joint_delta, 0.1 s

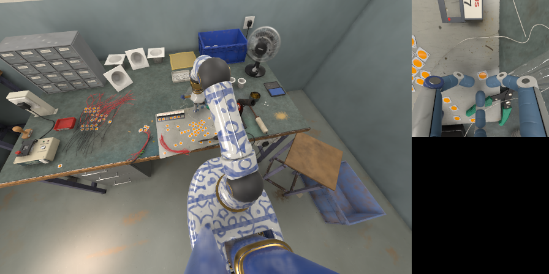R joints -8 51 -5 81 5 48 35, 608 49 779, 0 0 -100, 83 -55 0, 23, tips 0 -20 133, 17 10 132, -17 10 132. Torso joints 474. Base. Camera 4 137 1480, 48 -11 -87, -22 -98 0

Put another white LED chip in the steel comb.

R526502546492453504339501t500500499i500500500m500500500 B500500500
